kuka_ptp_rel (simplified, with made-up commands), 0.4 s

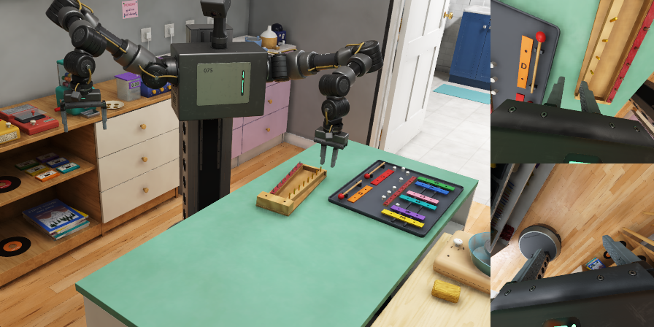R joints -1 128 1 117 -70 33 124, 350 -528 1027, 0 0 -100, 0 -100 0, 110. L joints 114 39 -117 110 -73 14 -70, 501 295 887, 0 -1 -100, -74 -67 1, 29. Torso joints 631. Base. Camera 1994 -528 1688, -85 29 -44, 30 95 5

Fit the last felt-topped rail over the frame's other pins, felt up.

R: PTP_REL {A1 -0.02, A2 -0.14, A3 -0.09, A4 0.04, A5 0.05, A6 -0.17, A7 0.00}
L: PTP_REL {A1 1.21, A2 5.44, A3 -5.70, A4 -13.70, A5 -0.52, A6 2.45, A7 -22.31}
SET_torso({t1 1.1})
